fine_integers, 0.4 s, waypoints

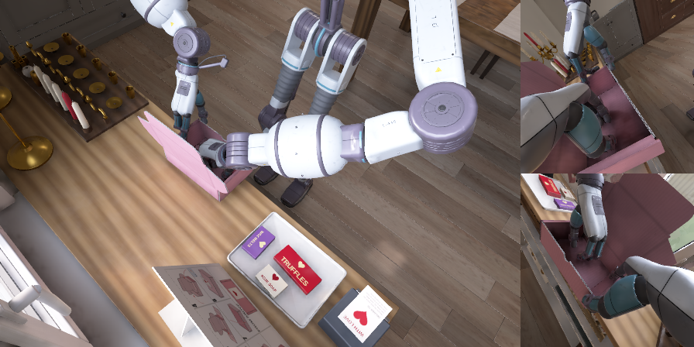R 505 -93 827, -5 -10 -99, 90 44 -9, 38, tips 65 40 148, 29 135 151, 7 62 146. L 548 83 782, -1 0 -100, -6 100 0, 28, tips 22 -33 152, 29 -81 153, 6 -84 153. Camera 956 563 1720, -44 -34 -83, -68 73 6
50484,-9328,82732,16535,26524,-1815,3812,6456,4011,14843,2948,13506,15147,674,6221,14591,54776,8277,78169,1014,-31253,-66,2844,2170,-3349,15169,2916,-8093,15307,604,-8373,15331

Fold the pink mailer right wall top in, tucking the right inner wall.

50941,-9522,82432,16895,26322,-1929,1734,6448,4283,14771,3100,12054,15672,712,4318,12924,54268,8496,76011,925,-31166,-98,3539,2128,-3040,15291,2977,-8577,15390,600,-8652,15482
